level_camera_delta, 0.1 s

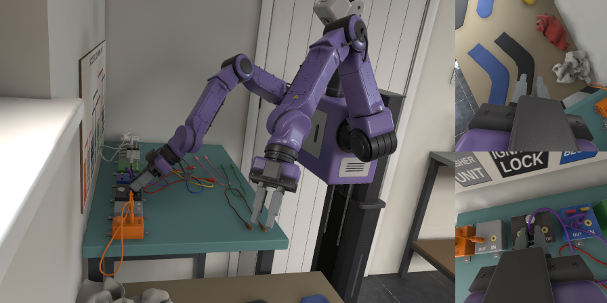R -228 472 1050, -69 70 -17, -23 0 97, 16. L 109 356 678, -20 84 -51, -93 1 37, 20. Base. Camera 1349, 3 31 95, 99 -11 0

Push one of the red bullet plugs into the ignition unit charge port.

R505495502500500500509 L500500500 B500500500
